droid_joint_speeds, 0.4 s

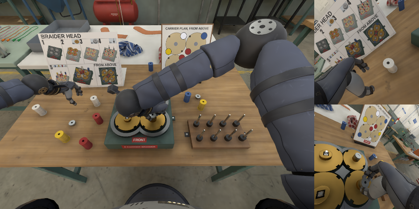R joints 103 0 -111 110 74 -98 146, 429 16 118, 1 -2 -100, 79 -61 2, 20, tips 15 24 124, 24 61 125, 5 58 125, -10 43 56, -22 42 51. L joints 86 72 -105 96 62 -41 41, 569 419 61, 0 0 -100, -100 -4 0, 50, tips 15 -14 124, 24 -79 126, 6 -79 125, -10 -40 66, -21 -39 59. Torso joints 686. Base. Head 0 52. Camera 125 1 571, 62 0 -78, 0 -100 0

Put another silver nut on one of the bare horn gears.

[0.00, 0.00, 0.00, 0.01, 0.00, 0.00, 0.01, 0.69, -0.002, -0.032, 0.001, 0.003, 0.026, 0.003, 0.000, 0.023, 0.003, 0.000, 0.000, 0.000, 0.000, 0.000, 0.000, 0.00, 0.01, 0.00, 0.01, 0.00, 0.00, 0.00, 0.48, 0.000, 0.000, 0.000, 0.000, 0.000, 0.000, 0.000, 0.000, 0.000, 0.000, 0.000, 0.000, 0.000, 0.000, 0.000, 0.000, 0.000, 0.000, 0.000, 0.00, 0.00]
